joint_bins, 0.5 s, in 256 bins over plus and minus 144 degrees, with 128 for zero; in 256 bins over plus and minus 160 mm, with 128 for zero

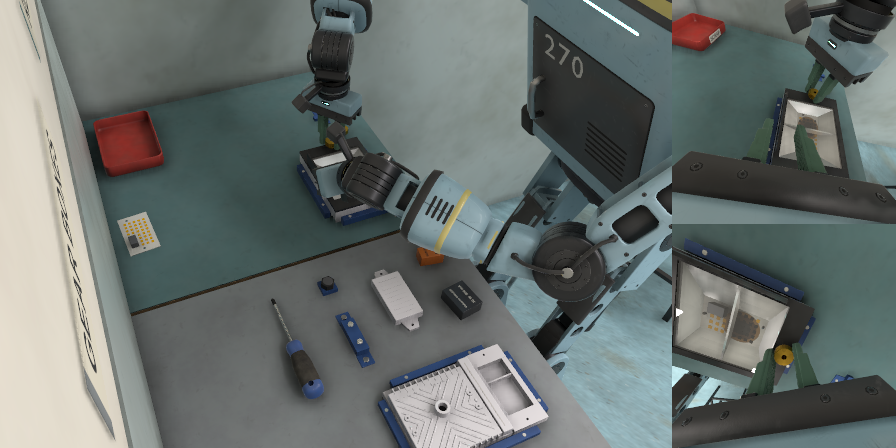R joints 94 67 -112 115 70 -62 -160, 363 -348 56, 0 1 -100, 56 -83 0, 24. L joints 53 -4 -56 73 -116 54 -46, 427 -216 100, -1 -82 -57, -100 2 0, 30. Torso joints 479. Base. Camera 801 574 873, -31 -62 -72, -91 42 2

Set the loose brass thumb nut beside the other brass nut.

128 128 128 128 128 128 128 1 129 126 128 126 128 128 128 70 128 128 128 128
